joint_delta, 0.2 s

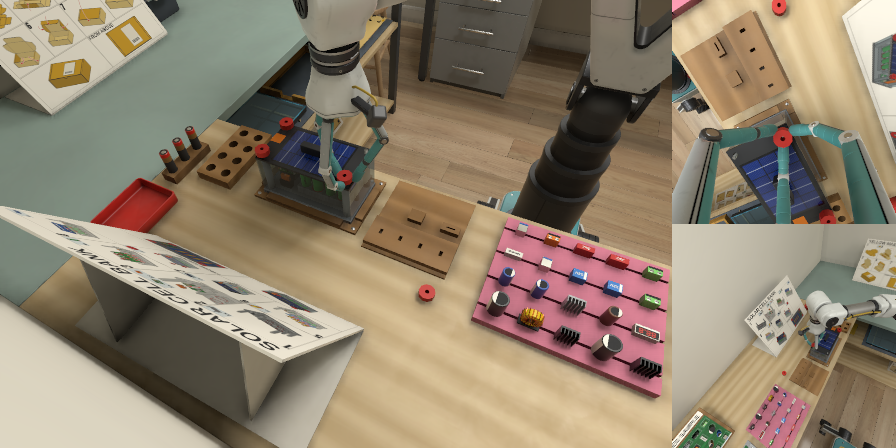R joints 90 76 -72 126 96 -101 108, 473 -368 932, 0 0 -100, 53 -85 0, 19, tips 0 -17 198, 12 7 199, -15 8 199. Torso joints 270. Base. Camera 872 -144 1409, -52 -32 -79, -45 89 -7

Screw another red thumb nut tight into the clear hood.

R501503499500501502878485t500510497i483493494m517490494 B500500500
